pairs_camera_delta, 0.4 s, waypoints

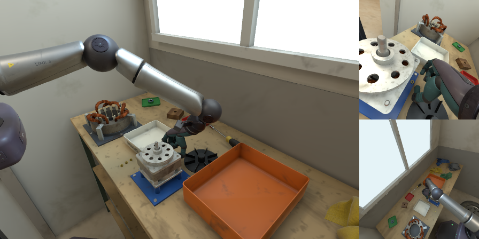R -24 130 755, -12 92 36, -71 -33 62, 20, tips 17 23 106, 17 72 108, 6 44 75, -10 40 66, -22 39 59. Base. Camera 1360, -5 -86 -51

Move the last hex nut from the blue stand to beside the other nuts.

position x=-3 y=+10 z=+2 rotation rx=+1.6 ry=+0.8 rz=-1.5 grip=-11 thumb thumb_x=+1 thumb_y=+7 thumb_z=+0 index index_x=+2 index_y=-9 index_z=+0 middle middle_x=+0 middle_y=+0 middle_z=+0 ring ring_x=+0 ring_y=+0 ring_z=+0 little little_x=+0 little_y=+0 little_z=+0
